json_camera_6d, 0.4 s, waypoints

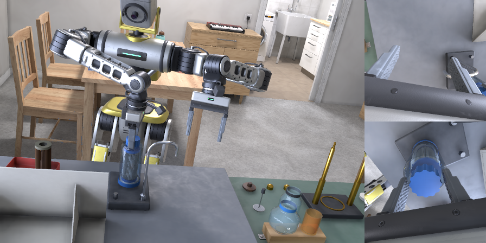R -167 64 1297, -14 91 40, -7 39 -92, 57. L 64 39 1137, -19 98 7, -98 -20 8, 83. Base. Camera 796, 14 -91 -40
{"right": {"position": [-0.167, 0.064, 1.297], "rotation": [0.987, 0.159, -0.006, -0.068, 0.391, -0.918], "gripper": 0.057}, "left": {"position": [0.064, 0.039, 1.137], "rotation": [-0.095, 0.049, -0.994, -0.977, -0.198, 0.083], "gripper": 0.083}, "base": [0.000, 0.000, 0.000]}

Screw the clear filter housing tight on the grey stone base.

{"right": {"position": [-0.167, 0.064, 1.297], "rotation": [0.963, 0.037, 0.266, 0.227, 0.420, -0.879], "gripper": 0.057}, "left": {"position": [0.064, 0.039, 1.137], "rotation": [-0.095, 0.049, -0.994, -0.977, -0.198, 0.083], "gripper": 0.083}, "base": [0.000, 0.000, 0.000]}
